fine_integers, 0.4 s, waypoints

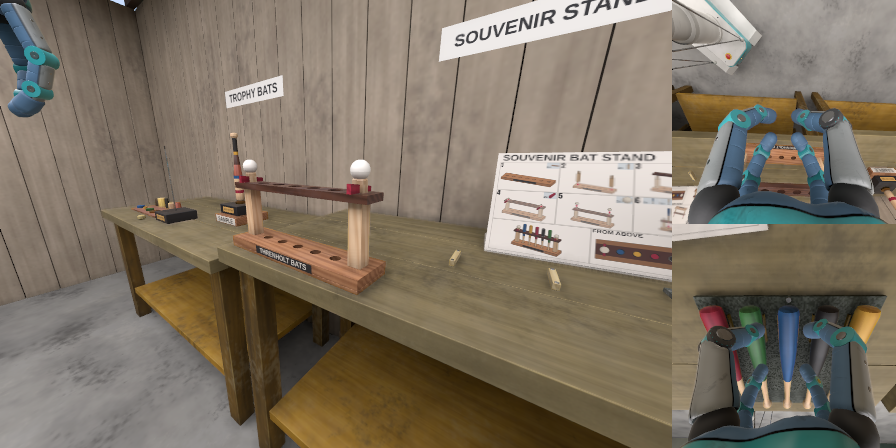R 307 -752 78, -4 7 -100, -100 6 5, 59, tips 0 -36 123, 36 0 123, 0 36 123, -36 0 123. L 465 231 289, 3 -1 -100, -1 100 -1, 28, tips 0 20 123, 21 0 123, 0 -21 123, -21 0 123. Base. Head -12 15. Camera 169 -20 236, 94 -20 -26, -21 -98 0
30719,-75158,7817,-21405,22726,1237,5921,0,-3633,12320,3613,0,12302,0,3628,12260,-3648,0,12275,46483,23124,28943,-99,31116,-138,2758,0,2032,12287,2052,0,12295,0,-2066,12303,-2101,0,12332,0,0,0,-2109,2618

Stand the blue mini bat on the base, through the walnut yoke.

30473,-75362,6140,-21439,22761,1354,5912,0,-3579,12302,3589,0,12292,0,3637,12253,-3659,0,12269,46496,23134,28933,-100,31119,-138,2765,0,2021,12340,2020,0,12310,0,-2056,12307,-2142,0,12337,-4,0,0,-2105,2619
